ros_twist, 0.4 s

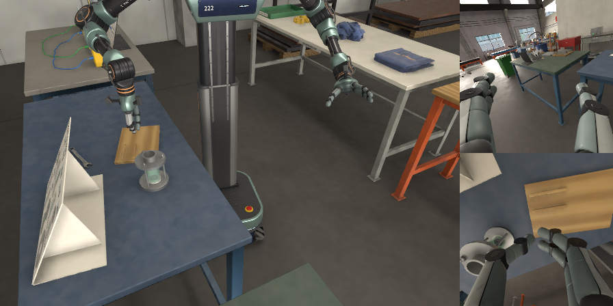R 309 -416 153, 0 0 -100, -98 21 0, 4, tips 0 -11 146, 12 10 146, -12 10 146. L 465 379 249, 91 -40 -7, -41 -87 -28, 126, tips 0 75 145, 12 -74 147, -12 -74 147. Base. Camera 1398 -314 808, -78 19 -60, 24 97 0

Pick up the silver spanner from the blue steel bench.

right_twist: {linear: {x: 0.005, y: -0.034, z: -0.024}, angular: {x: 0.01, y: 0.02, z: -0.13}}
right_gripper: {position: 0.014}
right_thumb: {thumb_x: 0.000, thumb_y: -0.019, thumb_z: 0.003}
right_index: {index_x: 0.000, index_y: 0.023, index_z: 0.003}
right_middle: {middle_x: 0.000, middle_y: 0.024, middle_z: 0.002}
left_twist: {linear: {x: 0.004, y: 0.002, z: -0.002}, angular: {x: 0.00, y: 0.00, z: 0.00}}
left_gripper: {position: 0.126}
left_thumb: {thumb_x: 0.000, thumb_y: 0.000, thumb_z: 0.000}
left_index: {index_x: 0.000, index_y: 0.000, index_z: 0.000}
left_middle: {middle_x: 0.000, middle_y: 0.000, middle_z: 0.000}
cmd_vel: {linear: {x: -0.001, y: -0.001}, angular: {z: 0.000}}
